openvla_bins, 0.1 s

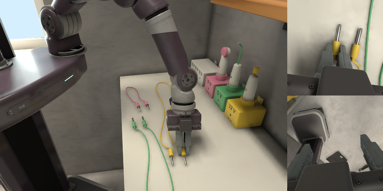R -296 139 209, 4 85 53, -38 50 -78, 94. L 122 166 602, 4 96 26, -100 4 3, 12. Base. Camera 477, -4 -85 -52

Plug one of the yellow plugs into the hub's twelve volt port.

128 128 128 128 128 128 255 127 118 122 128 122 127 0 128 128 128
